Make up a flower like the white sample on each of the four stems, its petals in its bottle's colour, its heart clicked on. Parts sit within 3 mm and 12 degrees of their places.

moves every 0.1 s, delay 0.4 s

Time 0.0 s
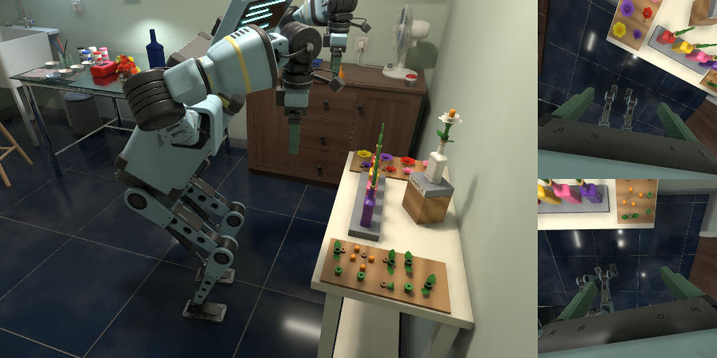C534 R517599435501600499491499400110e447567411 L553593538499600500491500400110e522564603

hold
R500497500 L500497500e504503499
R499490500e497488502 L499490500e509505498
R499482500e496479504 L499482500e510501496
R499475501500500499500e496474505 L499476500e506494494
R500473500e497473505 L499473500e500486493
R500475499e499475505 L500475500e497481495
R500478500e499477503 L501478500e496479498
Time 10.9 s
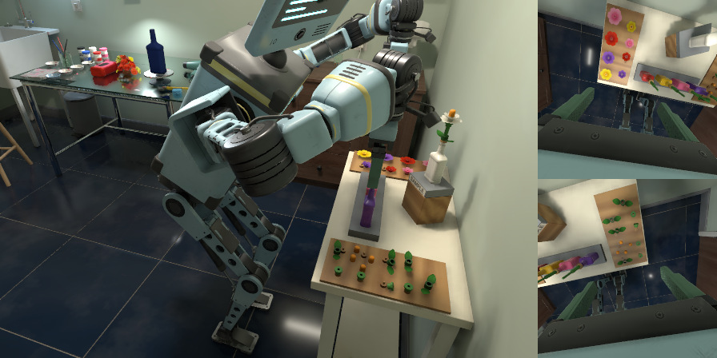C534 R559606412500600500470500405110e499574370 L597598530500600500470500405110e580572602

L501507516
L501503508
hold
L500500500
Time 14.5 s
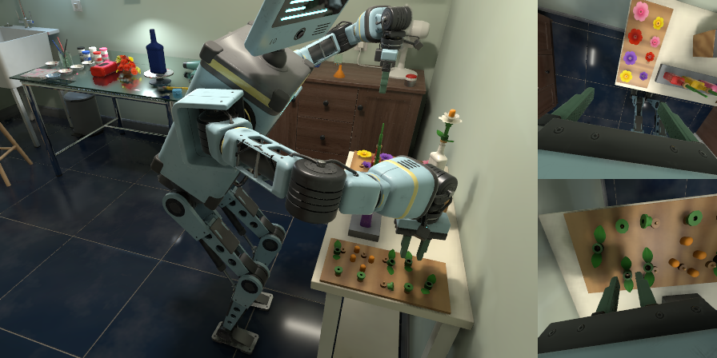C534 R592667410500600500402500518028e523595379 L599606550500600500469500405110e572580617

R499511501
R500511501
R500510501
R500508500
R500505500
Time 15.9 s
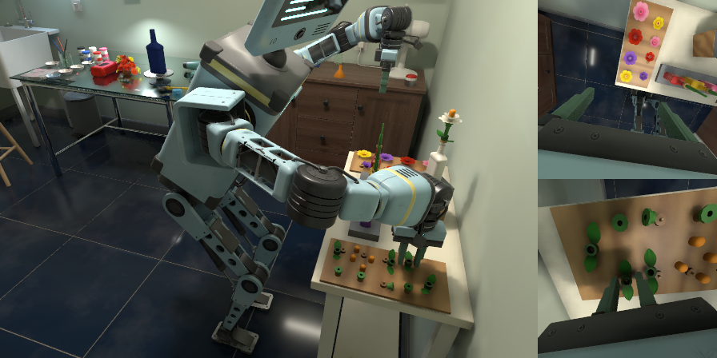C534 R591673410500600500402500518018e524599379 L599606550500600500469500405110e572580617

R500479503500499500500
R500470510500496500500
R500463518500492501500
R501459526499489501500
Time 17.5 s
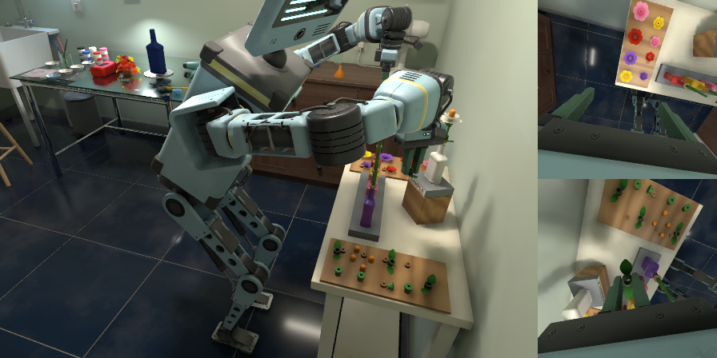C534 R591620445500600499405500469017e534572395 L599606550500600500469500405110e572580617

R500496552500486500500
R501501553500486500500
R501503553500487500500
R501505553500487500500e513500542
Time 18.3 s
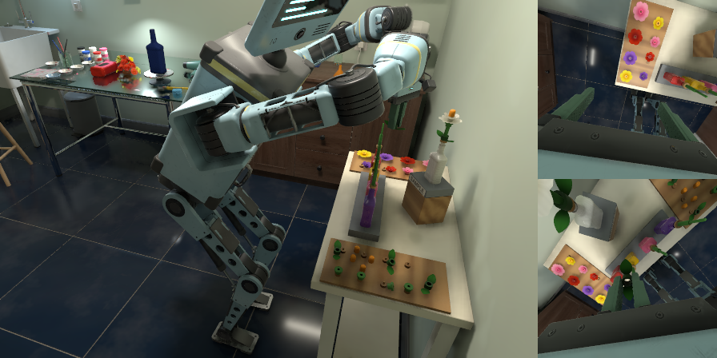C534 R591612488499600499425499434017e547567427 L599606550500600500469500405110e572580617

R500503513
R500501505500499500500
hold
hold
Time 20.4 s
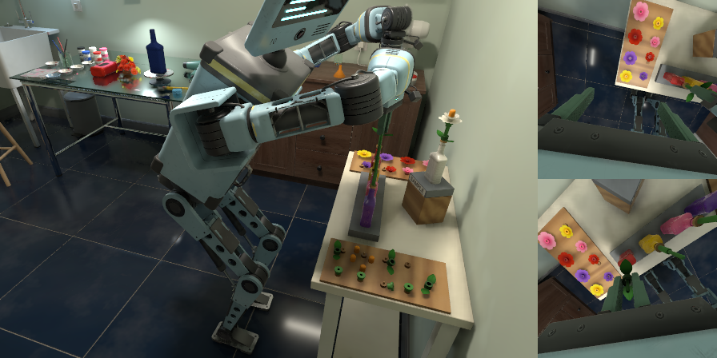C534 R590628505499600500435499424017e552576439 L599606550500600500469500405110e572580617

R500510500
R500514500
R500515500
R500514500e501503500
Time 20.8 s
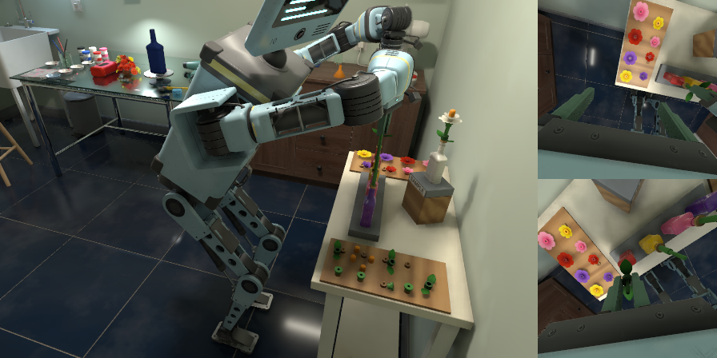C534 R590629505499600500435499424017e552576439 L599606550500600500469500405110e572580617

R500512500
R500508500
R500505500500500499510
R500502499500500499509
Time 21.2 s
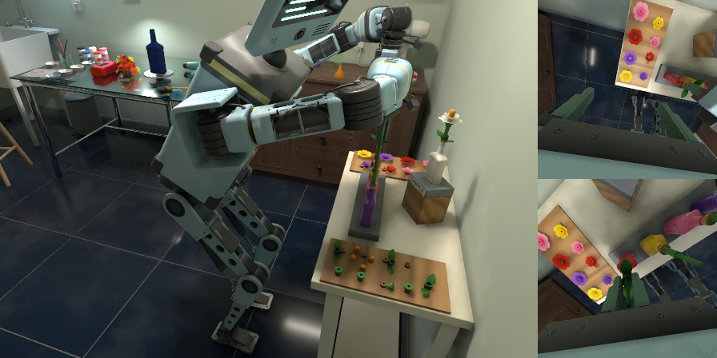C534 R590635505499600500435499424017e553579438 L599606550500600500469500405110e572580617

hold
R500500500
R500498501
R500491501
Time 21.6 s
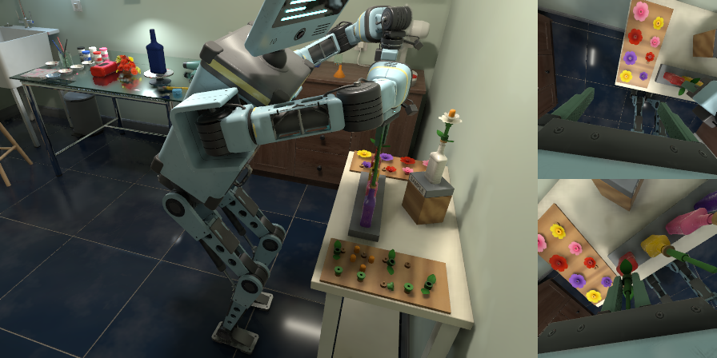C534 R590638505500600500435500424026e553579438 L599606550500600500469500405110e572580617

R500482500
R500470500
R500460500500500501504
R499455497500498501500
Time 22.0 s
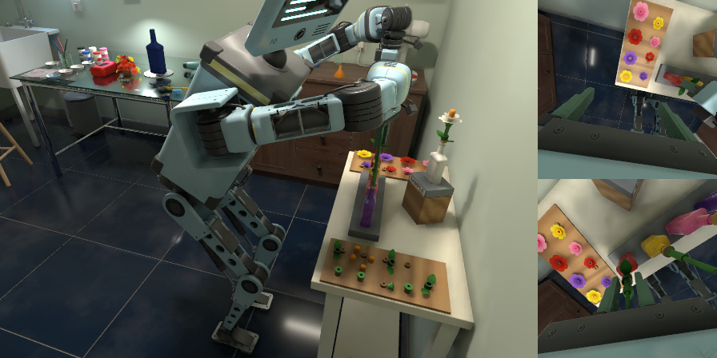C534 R590636505500600500435500424026e553579438 L599606550500600500469500405110e572580617

R499458492500495501500e492479498
R499472485501490502500
R498487480501484502500
R498497476501481503500
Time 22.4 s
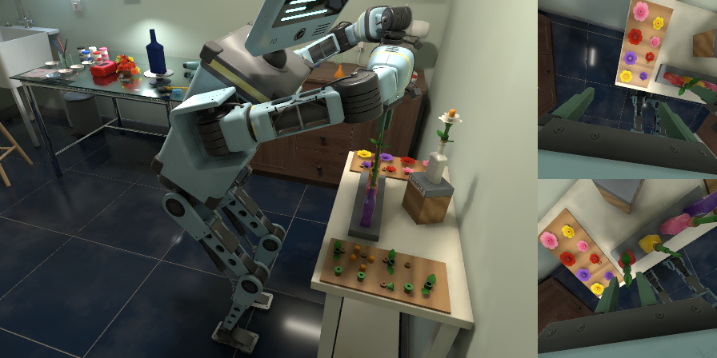C534 R590621504500600500436499423030e551572439 L599606550500600500469500405110e572580617

R498498475502481503500
R497499475502481503500
R497499474502481503500
R498498475502481503500
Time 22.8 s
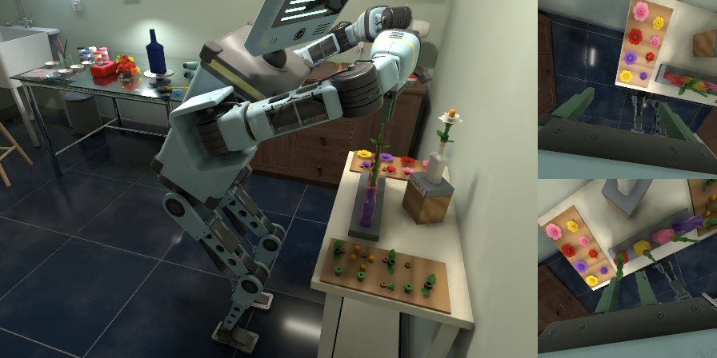C534 R590613496497600501453499412030e549569433 L599606550500600500469500405110e572580617

R498498475502481503500
R497500475502481502500e496503482
R497500475503481502500e493502479
R498501475503481503500e491497481
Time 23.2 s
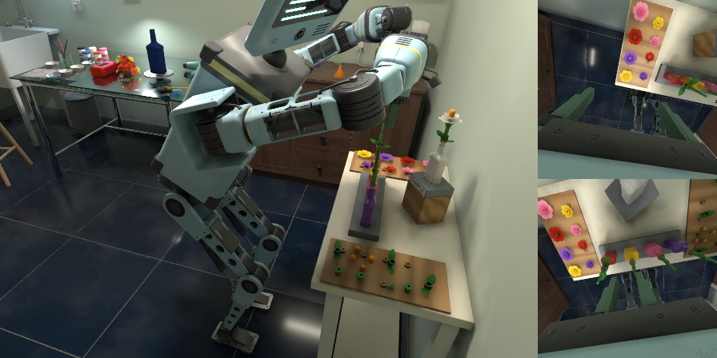C534 R589612485493600503480501402030e548572423 L599606550500600500469500405110e572580617

R498503476503481503500e492498483
R498504477503481502500e493502483
R498505477504481502500
R498506477504481502500
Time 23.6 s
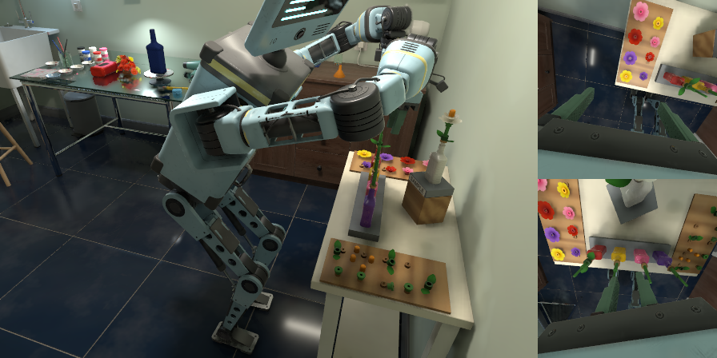C534 R588612475489599504508505400030e546573415 L599606550500600500469500405110e572580617

R497507477504481502500e492500485
R497509477504481502500e491499485
R498509478504482502500
R498511478504482502500
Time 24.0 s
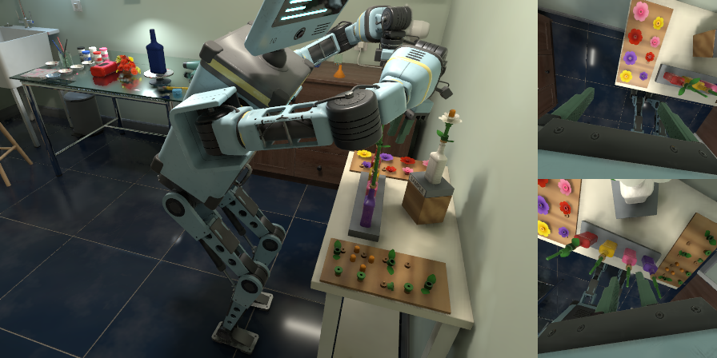C534 R587614465485599506536511407030e543576407 L599606550500600500469500405110e572580617

R498512478505481501500
R498513479505481501500
R498514480505481501500e493506488
R498515480505482501500e492500489
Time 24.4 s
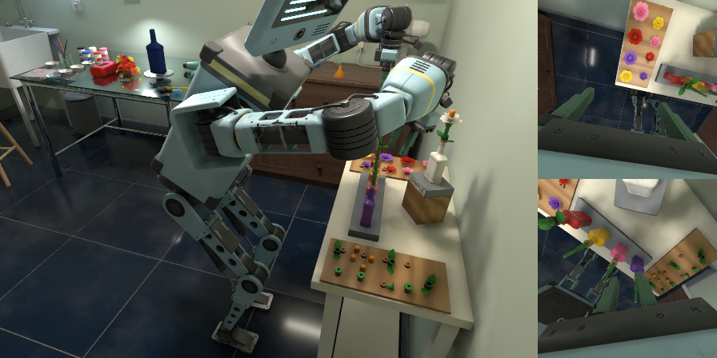C534 R586618455481598507560517422030e540578401 L599606550500600500469500405110e572580617

R498514479505482501500
R498515479506481502500
R498516479506481501500
R498515479506482501500
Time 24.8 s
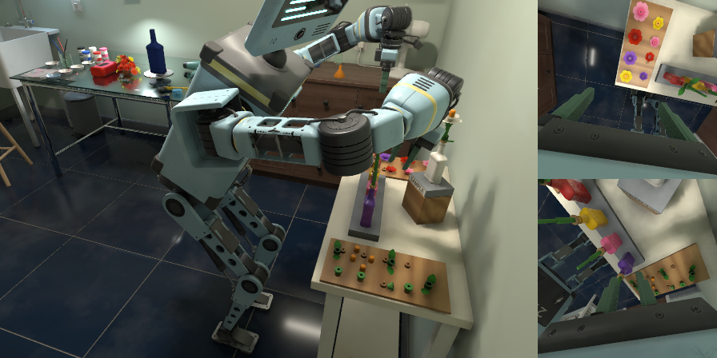C534 R585624446478597509579523443030e537581395 L599606550500600500469500405110e572580617

R498515479506482501500
R498515480506482501500
R498515480506482500500e494508492
R498515480507482500500
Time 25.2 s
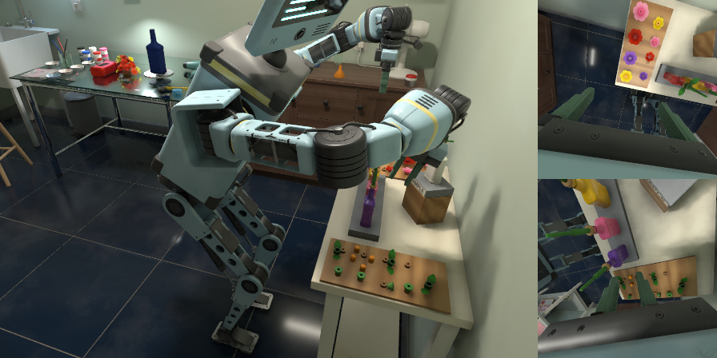C534 R585631437473596510591529469030e535587391 L599606550500600500469500405110e573580617

R497515479507482501500e494506493
R497515479507482501500e494501494
R498514479507482500500e496503495
R498515480508482500500e496508495
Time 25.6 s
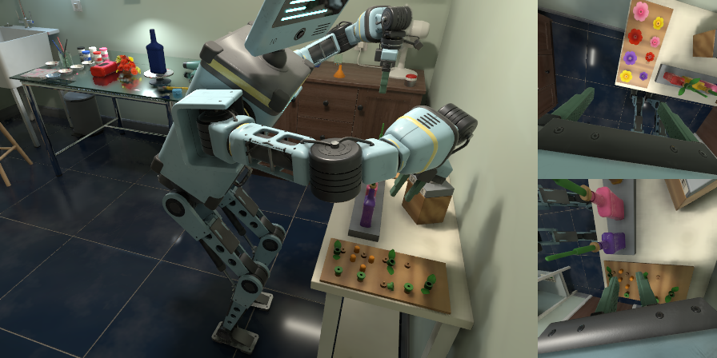C534 R584637428470595512595531497030e532591387 L599606550500600500469500405110e572580617

R498516479508482500500e496511495
R498514479508482500500e496509496
R498514480508482500500
R498515480508482500500
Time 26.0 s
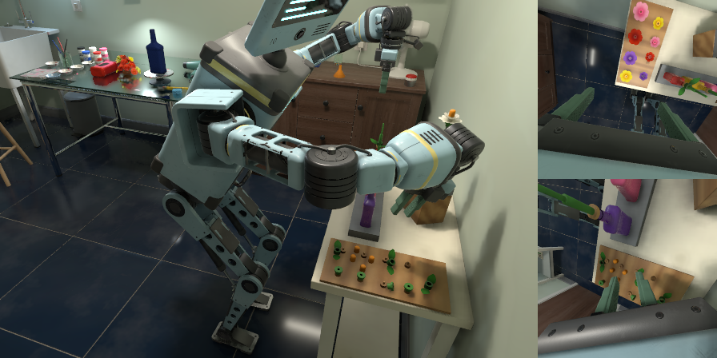C534 R583644419466593513592530526030e530593385 L599606550500600500469500405110e573580617

R498516480508483500500
R498515479509483500500
R498515479509483500500
R498515480509483499500
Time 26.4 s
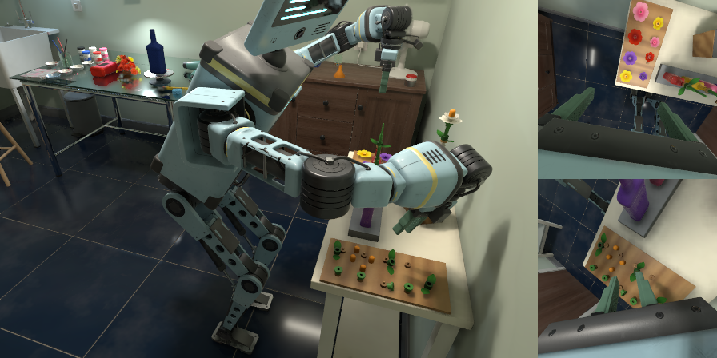C534 R582650411462591515581526552030e529598383 L599606550500600500469500405110e572580617

R498514481508484499500
R499508488505490499500
R500503496502496500500
hold
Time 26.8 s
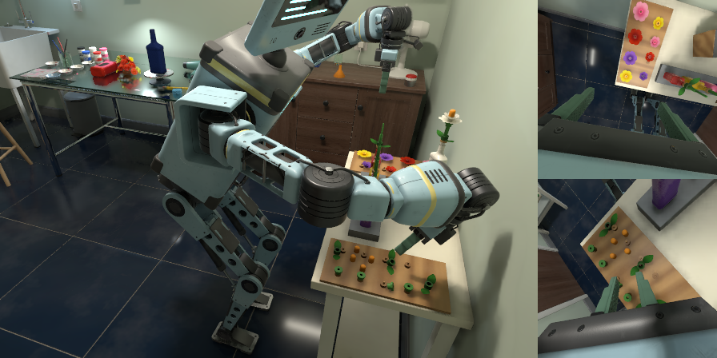C534 R582657402458589517565517574030e528602383 L599606550500600500469500405110e572580617

hold
R499506491503493500500
R498512483507486499500
R498514482509485499500
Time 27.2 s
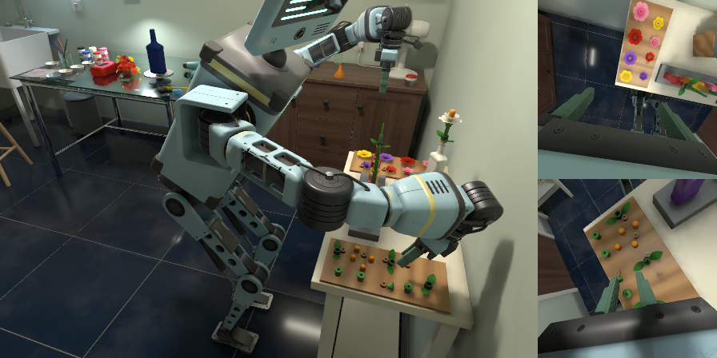C534 R581659399457589517558513580030e529603384 L599606550500600500469500405110e572580617

R498511484508487499500
R499508488505490500500
R500505493503494500500
R500503497502497500500
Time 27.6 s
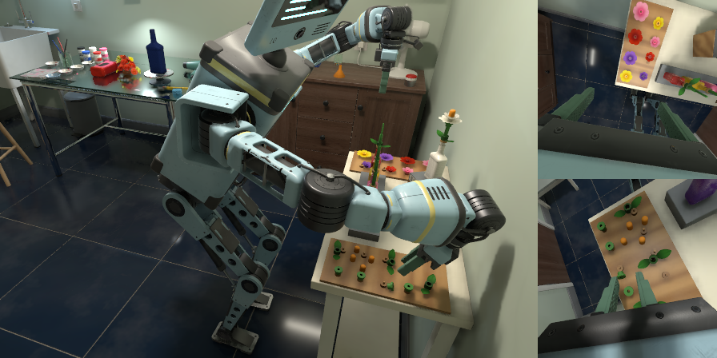C534 R581663393455588518546505589030e529606384 L599606550500600500469500405110e572580617

hold
hold
hold
R496504502e496498496
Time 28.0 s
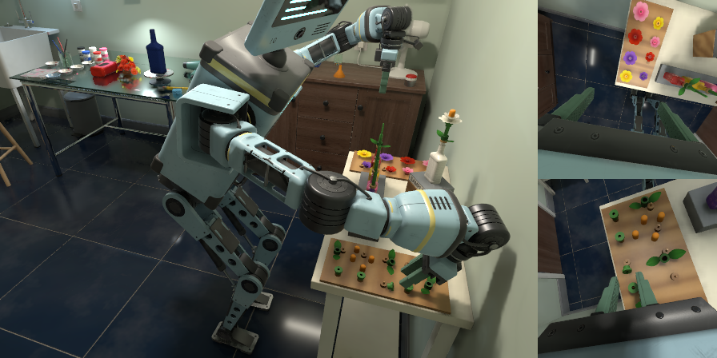C534 R581666390453587518536500593030e530607385 L599606550500600500469500405110e572580617

R493509503
R492511503
R493511504
R494510503
R495509502
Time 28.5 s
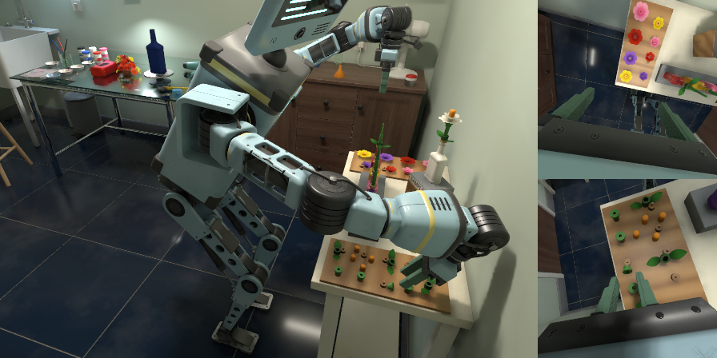C534 R579667390453587518536500593030e529607384 L599606550500600500469500405110e572580617

R495509502
R496508502
R498505501
hold
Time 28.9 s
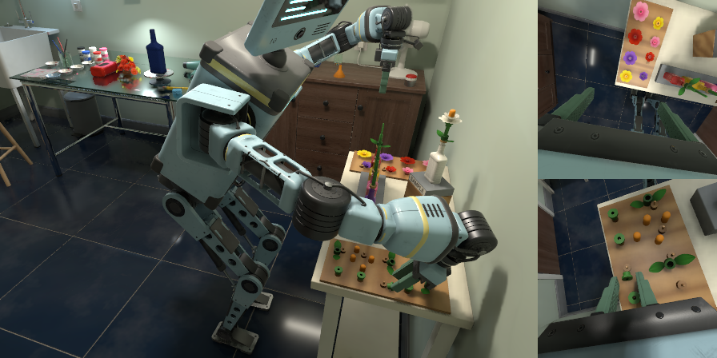C534 R577671391453587518536500593030e526609382 L599606550500600500469500405110e572580617

hold
hold
R500500500500500500485
hold
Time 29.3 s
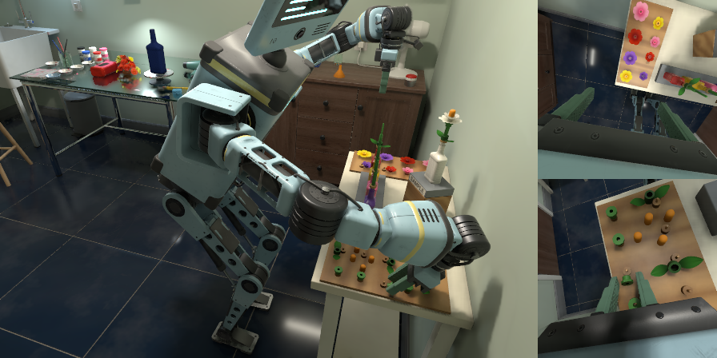C534 R575674392453587518536500593030e526610382 L599606550500600500469500405110e572580617

hold
hold
R500495500 L502504499500500500460
R500488500 L505510498500500500460
R501479505500500498500 L510519497500500500464
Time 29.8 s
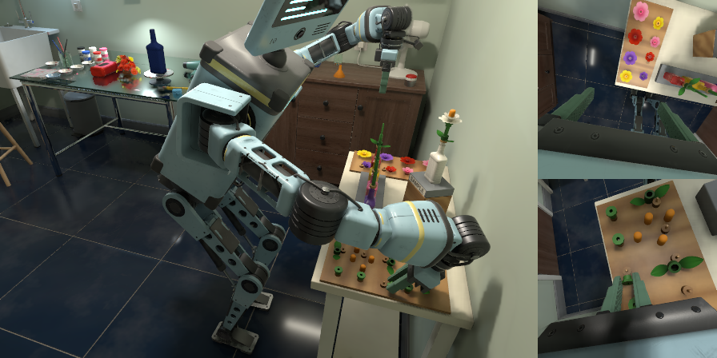C534 R575674392453587518536500593019e526610382 L599606550500600500469500405110e572580617

R502472515500498495500 L516528495
R503467526499496492500e491481491 L520537494
R505466535499495489500e492480492 L523542493e507512495
R506465540499495487500e495482495 L524545492
R506466541499495487500e498485498 L524545492
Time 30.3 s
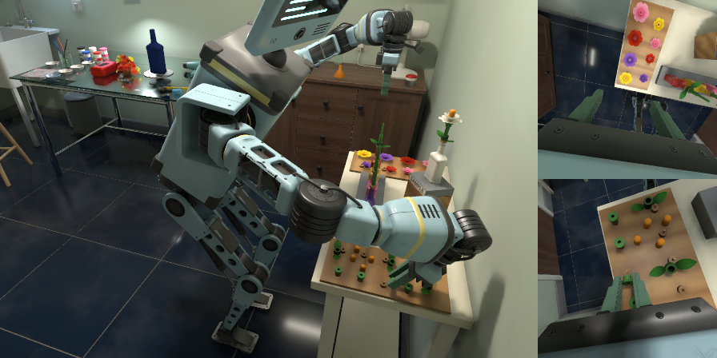C534 R575668394455588518536499593019e524607379 L602612549500600500469500405068e574583616

R507465541500494487500e501485501 L525546492
R507466541500494487500e505484504 L525547492
R507465541499494487500 L525545491
R506465542499494487500 L524546491
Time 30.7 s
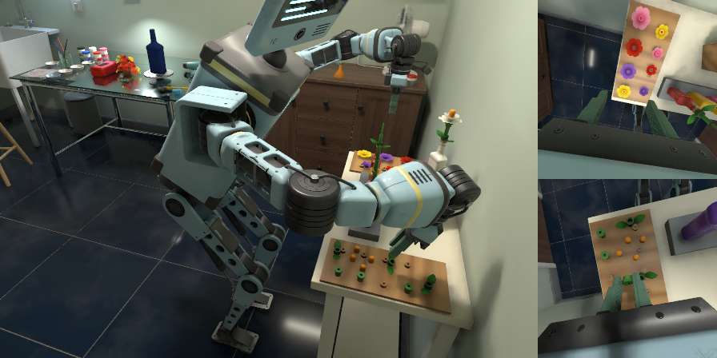C534 R577652409470594513528496596019e521599377 L612630546499600500469500405067e577589613

R506465542499494487500 L523543492500500499500
R507465542499494487500 L521538494
R507464541499494486500e512479514 L517529495
R507463541499494486500e511476515 L511520496
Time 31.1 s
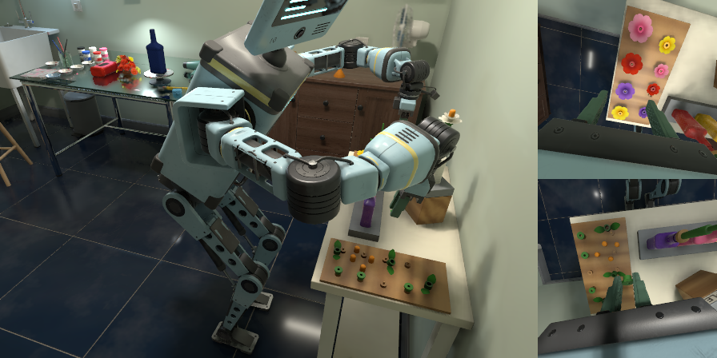C534 R580638426488599510518492598019e524592379 L622650542499600500469500405067e582596607

R506464542499494486500e513476519 L506511498
R506466544499494486500e514478521 L503504499
R507470546500494486500e515480524
R508476549500494486500e516482527
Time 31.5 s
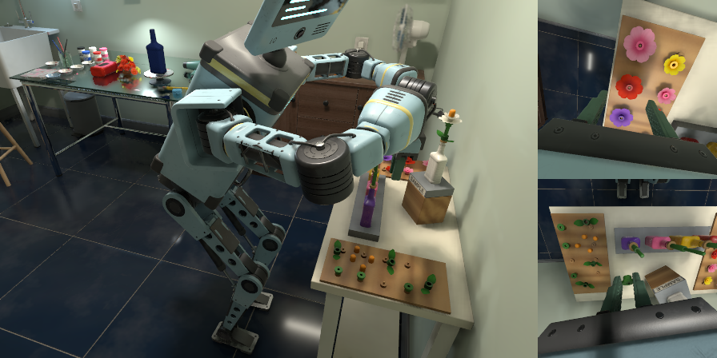C534 R583622444508599508508491599019e529583385 L630665540499600500469500405067e585602601

R508486552499494486500e517486529
R508493554499494485500e518489532 L500499500
R507500555499494486500e518491534
R507505554499494486500
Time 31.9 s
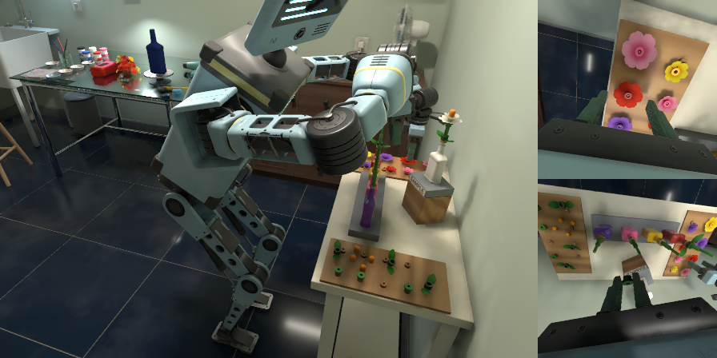C534 R585608464527596509497492600019e535574396 L631667539500600500469500405067e585602601

R507511550499494486500
R506517542499495488500
R504519530499496491500
R503515519500497493500
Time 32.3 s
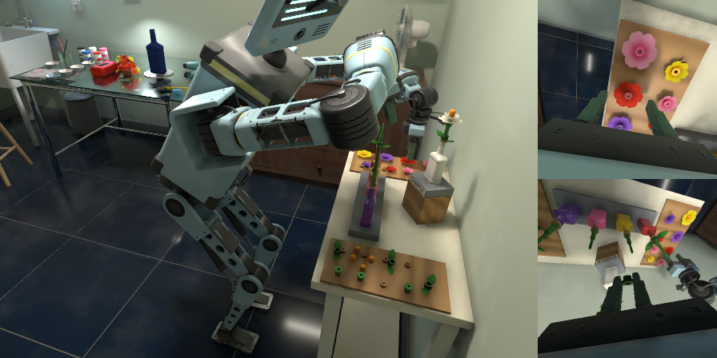C534 R588606487545589511487495599019e543570411 L631667539500600500469500405067e585602601

R502509510500498496500
R501504503
R500501500
hold
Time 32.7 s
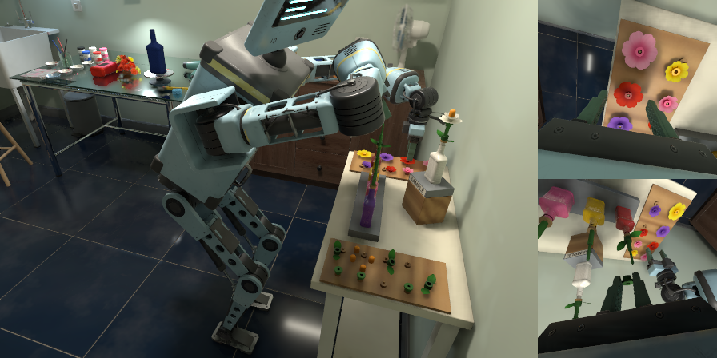C534 R590612503558581513480499598019e548572421 L631667539500600500469500405067e585602601

hold
R500503500 L499505499
R500506500 L499510499
R500507500 L499513499
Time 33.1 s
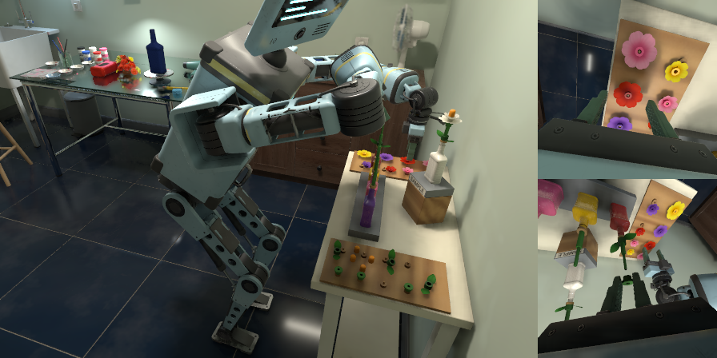C534 R590614505560579514479499598019e548573421 L631667539500600500469500405067e585602601

R501505500 L499512499
R500505500 L500511500
R500505500 L500509500
L500505500
R500501500
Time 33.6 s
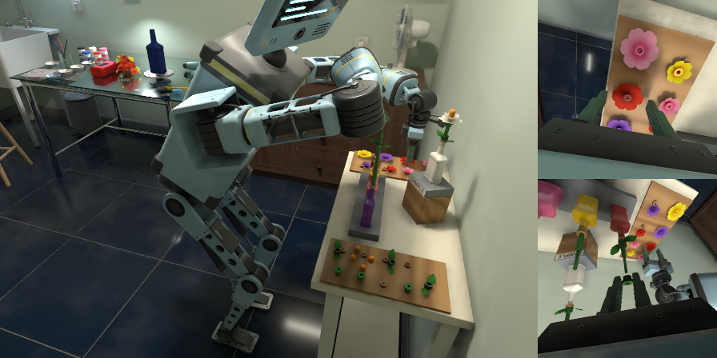C534 R590616505559579513479499598019e548574421 L631671539500600500469500405067e585604600

hold
hold
R500505500
R500511500 L500500500500500500485
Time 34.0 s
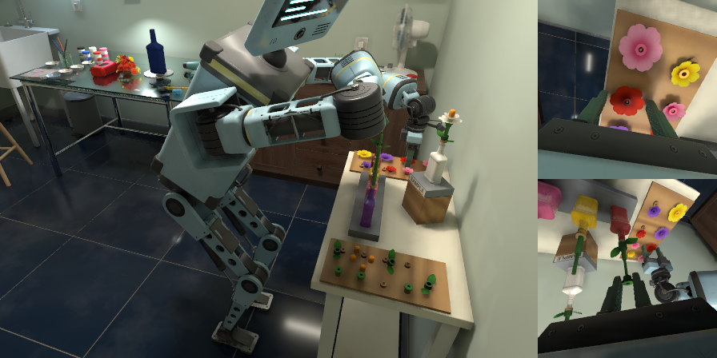C534 R590618505559579514479499598019e549575421 L631674539500600500469500405067e585605600

R500515500
R500515500
R500514500
R500511499
R500508499
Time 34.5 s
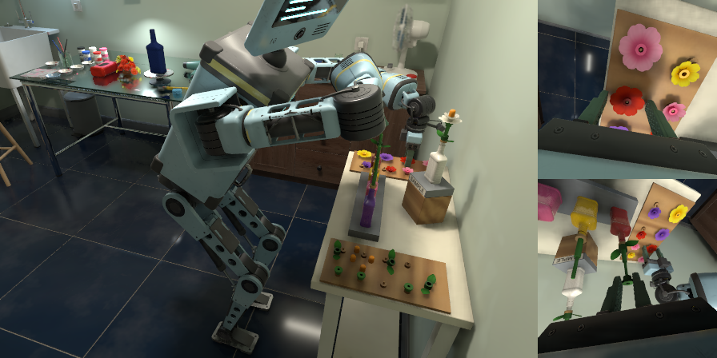C534 R590621505559579514479499598019e549577421 L631674539500600500469500405056e585605600

R500504500500500499510
hold
R499501500500500500500
hold
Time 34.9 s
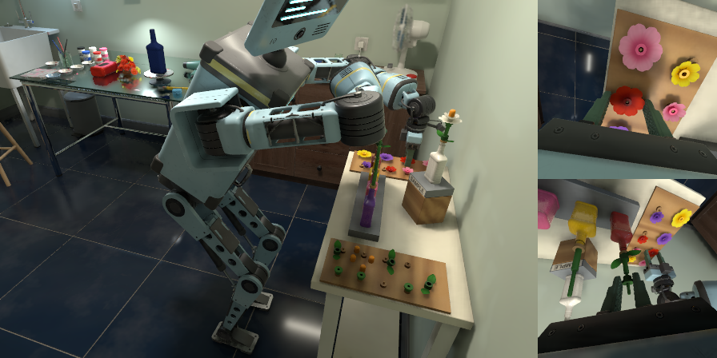C534 R590626505559579514479499598019e550580421 L631674539500600500469500405056e585605600

R500499500
R500492500
R500483500
R500471500e495482501
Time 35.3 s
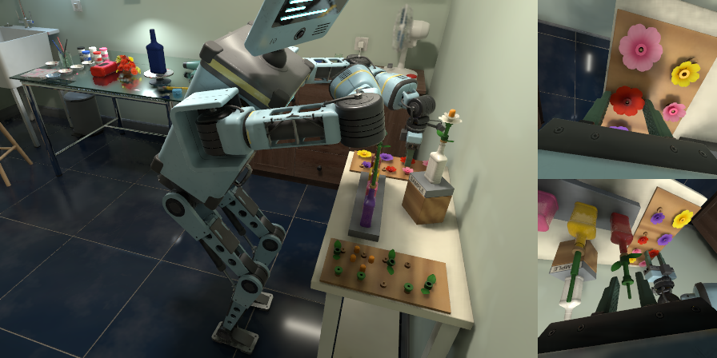C534 R590627505560579514479499598029e550580421 L631674539500600500469500405056e585605600

R500462500e493477501 L500499500
R500460496502502501500 L500492500
R500466491504505503500 L499483499
R499479487508510504500 L496473496
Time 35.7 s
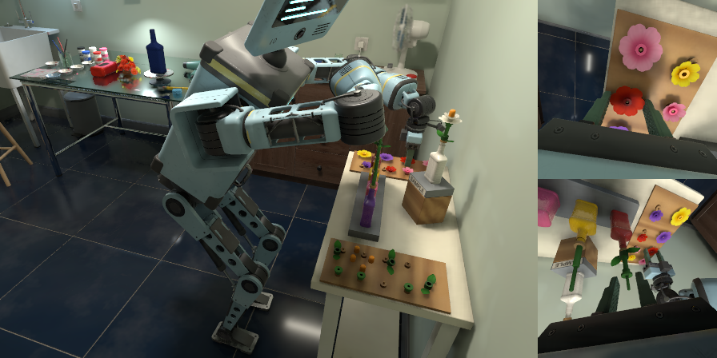C534 R590620505560579514479499598029e549576421 L631674539500600500469500405056e585605600

R499492485510513505500 L492465493e500481501
R499498483511514506500 L487457489
R499500482511514506500 L482454485
R499500481511514506500 L480453484
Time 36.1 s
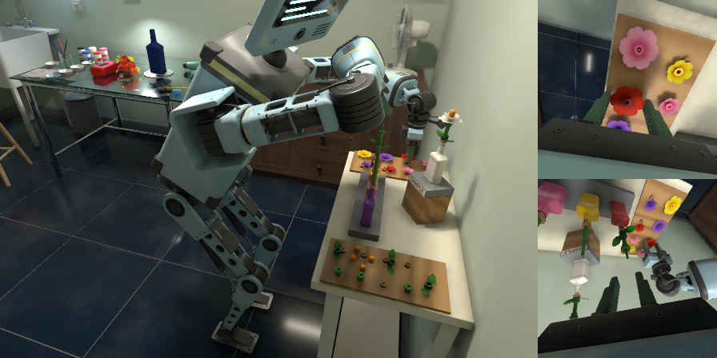C534 R590606502558580514486493599029e546570419 L630668538500600500469500405056e585603601

R499500481510515506500 L481452484
R499500482510515506500 L481453484
R499500482510515506500 L481453484
R499500481510515506500 L481452483e501475488
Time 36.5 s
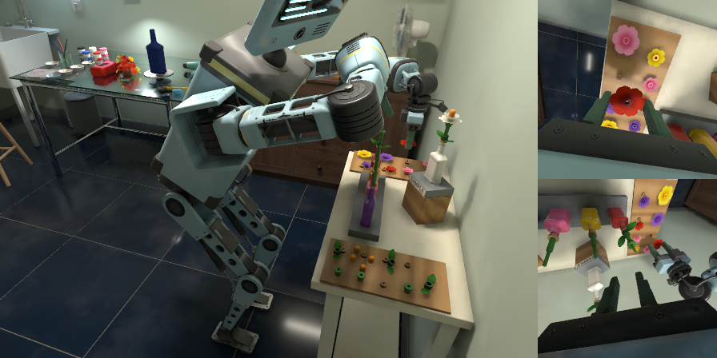C534 R589605494554583516508476597029e544573411 L623648533500600500469500405056e585594600

R498499481510515506500 L480453483
R498499481509515506500 L478457481
R499500481509515506500 L474464479
R499500482509515507500 L468480473
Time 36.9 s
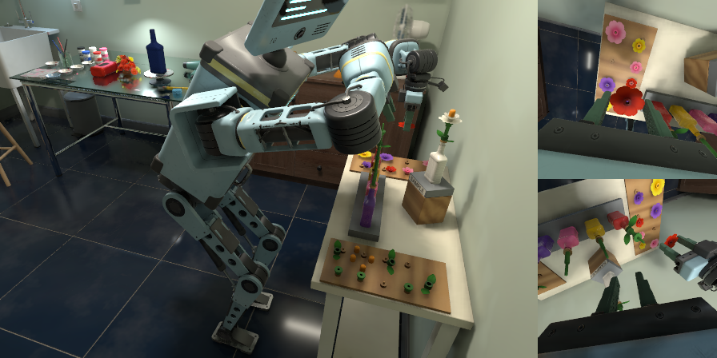C534 R589605486549585517532464588029e542576405 L616628526500600500469500405056e586585596

R499500482509515507500 L464496469
R499500481508515507500e491501487 L465505470e503493480
R499500481508516506500 L470508475
R499499482508516506500 L478507482
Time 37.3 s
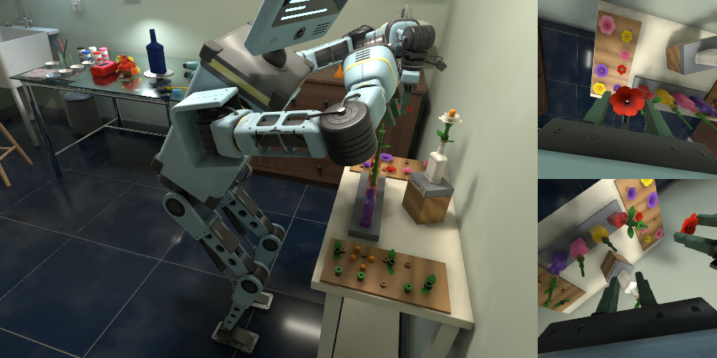C534 R589605478545588518554457573029e539578399 L604613517500600500469500405056e587577589

R499499482508516507500 L486505488
R499500481508516507500 L494502494
R499500481507516507500 L498501498
R499500482507515507500
